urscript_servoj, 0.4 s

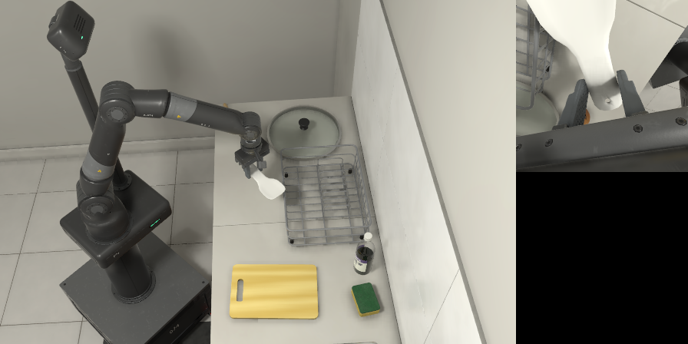R joints -59 19 -10 99 4 62 57, 392 428 168, 0 0 -100, -16 -99 0, 41. Camera 1271 -373 1630, -46 43 -78, 73 68 -6
servoj([-1.0254, 0.3339, -0.1670, 1.7298, 0.0641, 1.0823, 1.0013])
rq_move(161)

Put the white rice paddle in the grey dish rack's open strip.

servoj([-1.0661, 0.5687, -0.1972, 1.3626, 0.1094, 1.2163, 1.3252])
rq_move(183)
